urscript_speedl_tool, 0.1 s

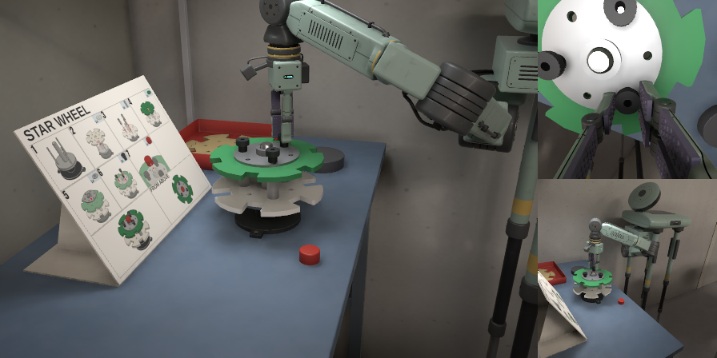R 27 339 1045, 0 100 0, -17 0 99, 25. Base. Camera 1380, -1 39 92, 100 1 0

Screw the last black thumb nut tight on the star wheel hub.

speedl(in_tool([0.003, 0.006, 0.001, 0.00, 0.00, 2.20]), a=5)
rq_move(214)
set_base([0.000, 0.000, 0.00])
